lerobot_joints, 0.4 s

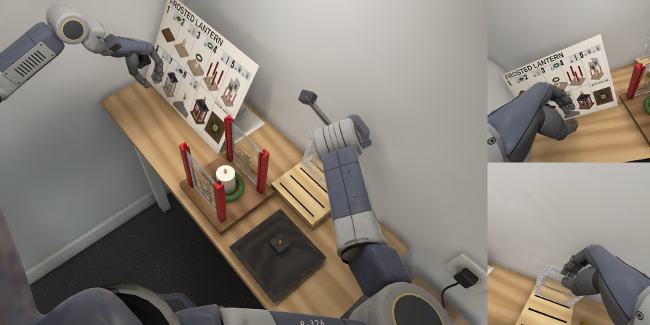R joints 36 77 -94 77 48 -47 73, 658 -126 230, 13 32 -94, 98 -21 6, 0, tips 15 42 124, 24 54 125, 6 54 125, -10 40 62, -21 39 56. L joints 80 56 -75 100 63 -69 15, 496 329 243, 1 -26 -97, -100 -3 0, 18, tips 15 -31 124, 24 -64 125, 7 -63 125, -10 -40 66, -22 -39 60. Torso joints 689. Base. Camera 138 -306 900, 42 36 -83, 67 -74 1
{"right_j1.pos": 35.8, "right_j2.pos": 76.9, "right_j3.pos": -93.6, "right_j4.pos": 76.5, "right_j5.pos": 48.5, "right_j6.pos": -47.1, "right_j7.pos": 73.2, "right_grip.pos": 0, "right_thumb_x.pos": 14.8, "right_thumb_y.pos": 41.7, "right_thumb_z.pos": 124.2, "right_index_x.pos": 23.8, "right_index_y.pos": 53.6, "right_index_z.pos": 124.9, "right_middle_x.pos": 6.1, "right_middle_y.pos": 53.7, "right_middle_z.pos": 125.4, "right_ring_x.pos": -9.9, "right_ring_y.pos": 40.0, "right_ring_z.pos": 62.3, "right_little_x.pos": -21.0, "right_little_y.pos": 39.2, "right_little_z.pos": 56.0, "left_j1.pos": 80.4, "left_j2.pos": 55.8, "left_j3.pos": -74.5, "left_j4.pos": 99.7, "left_j5.pos": 62.8, "left_j6.pos": -68.9, "left_j7.pos": 15.4, "left_grip.pos": 18, "left_thumb_x.pos": 14.9, "left_thumb_y.pos": -30.6, "left_thumb_z.pos": 124.3, "left_index_x.pos": 24.1, "left_index_y.pos": -63.5, "left_index_z.pos": 125.0, "left_middle_x.pos": 6.7, "left_middle_y.pos": -63.2, "left_middle_z.pos": 125.0, "left_ring_x.pos": -10.1, "left_ring_y.pos": -40.2, "left_ring_z.pos": 65.9, "left_little_x.pos": -21.7, "left_little_y.pos": -38.7, "left_little_z.pos": 59.8, "t1.pos": 689.4, "forward.pos": 0.0, "left.pos": 0.0, "turn_left.pos": 0.0}

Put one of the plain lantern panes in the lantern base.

{"right_j1.pos": 39.6, "right_j2.pos": 85.7, "right_j3.pos": -86.5, "right_j4.pos": 82.8, "right_j5.pos": 68.0, "right_j6.pos": -50.8, "right_j7.pos": 54.3, "right_grip.pos": 0, "right_thumb_x.pos": 16.8, "right_thumb_y.pos": 59.7, "right_thumb_z.pos": 117.1, "right_index_x.pos": 22.2, "right_index_y.pos": 46.3, "right_index_z.pos": 121.9, "right_middle_x.pos": 5.1, "right_middle_y.pos": 43.8, "right_middle_z.pos": 120.4, "right_ring_x.pos": -9.8, "right_ring_y.pos": 40.0, "right_ring_z.pos": 58.3, "right_little_x.pos": -20.8, "right_little_y.pos": 39.7, "right_little_z.pos": 52.8, "left_j1.pos": 80.6, "left_j2.pos": 55.3, "left_j3.pos": -74.9, "left_j4.pos": 99.6, "left_j5.pos": 62.4, "left_j6.pos": -68.5, "left_j7.pos": 15.1, "left_grip.pos": 18, "left_thumb_x.pos": 14.9, "left_thumb_y.pos": -31.3, "left_thumb_z.pos": 124.3, "left_index_x.pos": 24.1, "left_index_y.pos": -63.6, "left_index_z.pos": 124.9, "left_middle_x.pos": 6.6, "left_middle_y.pos": -62.4, "left_middle_z.pos": 125.1, "left_ring_x.pos": -10.1, "left_ring_y.pos": -40.3, "left_ring_z.pos": 65.7, "left_little_x.pos": -21.4, "left_little_y.pos": -38.6, "left_little_z.pos": 59.8, "t1.pos": 693.1, "forward.pos": 0.0, "left.pos": -0.1, "turn_left.pos": 0.0}
